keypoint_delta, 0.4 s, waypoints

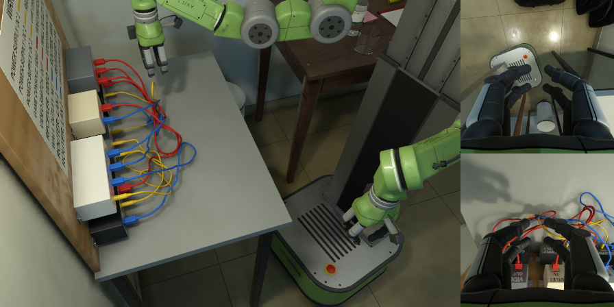R -210 650 836, -1 100 -3, 38 -2 -92, 21, tips 18 -19 147, 18 19 147, -18 19 147, -18 -19 147. L 316 790 399, 0 100 0, -98 0 -20, 20, tips 18 18 147, 18 -18 147, -18 -18 147, -18 18 147. Base. Camera 841, 0 78 63, 100 0 0

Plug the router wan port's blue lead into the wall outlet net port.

R530496585505500503501502511t500500500i500501500m500501500r500500500 L500500500505500501496500499t500499500i500499501m500500500r500501500 B500500500
